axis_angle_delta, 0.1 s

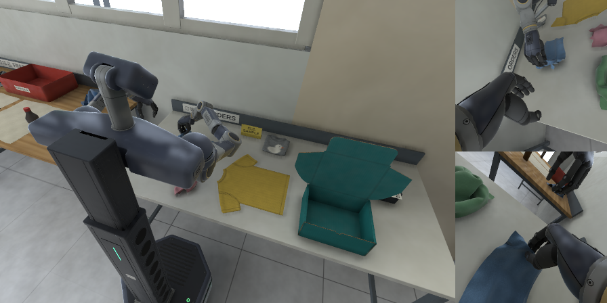R 559 106 77, 0 8 -100, 0 100 8, 1, tips 16 41 123, 21 56 124, 4 57 125, -13 53 122, -27 55 109. L 515 304 180, 0 0 -100, -57 82 0, 46, tips 15 -16 125, 21 -77 126, 4 -77 126, -13 -78 122, -27 -80 109. Base. Camera -417 -473 923, 72 22 -66, 33 -94 4

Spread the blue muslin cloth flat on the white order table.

right position: 0.0 -0.3 0.1; rotation: 0.95 -0.30 0.00 1.0; gripper: 0.0; thumb: 0.0 0.2 -0.1; index: 0.0 -0.2 -0.1; middle: 0.0 -0.1 -0.1; ring: 0.0 0.1 0.0; little: 0.0 0.1 0.0
left position: 0.0 0.0 0.0; gripper: 4.6; thumb: 0.0 -0.1 0.0; index: 0.0 0.0 0.0; middle: 0.0 0.1 0.0; ring: 0.0 0.0 0.0; little: 0.0 0.0 0.0
base: 0.0 0.0 0.0
